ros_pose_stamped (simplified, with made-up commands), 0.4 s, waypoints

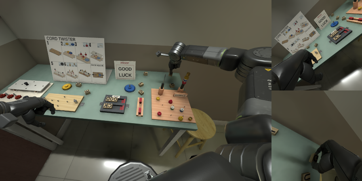R 557 -483 86, -11 -7 -99, 77 -64 -4, 14, tips 15 26 124, 16 67 125, 7 44 66, -10 40 59, -21 40 54. L 397 240 144, 0 0 -100, -88 48 0, 24, tips 16 -20 124, 16 -73 125, 6 -43 74, -10 -40 66, -21 -39 59. Base. Head -20 45. Camera 83 -28 525, 64 -24 -73, -35 -94 1
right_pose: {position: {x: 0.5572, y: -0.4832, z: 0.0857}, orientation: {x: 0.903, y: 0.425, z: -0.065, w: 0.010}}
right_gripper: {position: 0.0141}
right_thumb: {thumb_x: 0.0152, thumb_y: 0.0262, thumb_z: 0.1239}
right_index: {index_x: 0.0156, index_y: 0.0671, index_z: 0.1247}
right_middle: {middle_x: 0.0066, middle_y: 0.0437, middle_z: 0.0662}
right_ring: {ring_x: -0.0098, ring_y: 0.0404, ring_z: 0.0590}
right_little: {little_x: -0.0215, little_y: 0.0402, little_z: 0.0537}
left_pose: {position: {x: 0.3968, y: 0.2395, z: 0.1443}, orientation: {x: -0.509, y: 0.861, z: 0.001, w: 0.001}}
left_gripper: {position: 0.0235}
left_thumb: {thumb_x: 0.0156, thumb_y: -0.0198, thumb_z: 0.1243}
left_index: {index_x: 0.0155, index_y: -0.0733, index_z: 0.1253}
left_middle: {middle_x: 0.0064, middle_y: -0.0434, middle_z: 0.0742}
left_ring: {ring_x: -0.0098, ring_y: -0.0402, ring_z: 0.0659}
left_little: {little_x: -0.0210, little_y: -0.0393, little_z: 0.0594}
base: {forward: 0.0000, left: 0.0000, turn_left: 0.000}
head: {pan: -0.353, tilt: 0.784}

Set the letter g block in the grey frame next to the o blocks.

right_pose: {position: {x: 0.5625, y: -0.4089, z: 0.0951}, orientation: {x: 0.985, y: 0.153, z: -0.073, w: -0.016}}
right_gripper: {position: 0.0000}
right_thumb: {thumb_x: 0.0170, thumb_y: 0.0467, thumb_z: 0.1181}
right_index: {index_x: 0.0182, index_y: 0.0479, index_z: 0.1187}
right_middle: {middle_x: 0.0066, middle_y: 0.0437, middle_z: 0.0632}
right_ring: {ring_x: -0.0099, ring_y: 0.0412, ring_z: 0.0575}
right_little: {little_x: -0.0215, little_y: 0.0412, little_z: 0.0516}
left_pose: {position: {x: 0.3972, y: 0.2395, z: 0.1443}, orientation: {x: -0.509, y: 0.861, z: 0.001, w: 0.001}}
left_gripper: {position: 0.0238}
left_thumb: {thumb_x: 0.0159, thumb_y: -0.0200, thumb_z: 0.1243}
left_index: {index_x: 0.0154, index_y: -0.0734, index_z: 0.1253}
left_middle: {middle_x: 0.0064, middle_y: -0.0434, middle_z: 0.0744}
left_ring: {ring_x: -0.0099, ring_y: -0.0403, ring_z: 0.0657}
left_little: {little_x: -0.0208, little_y: -0.0393, little_z: 0.0594}
head: {pan: -0.351, tilt: 0.784}
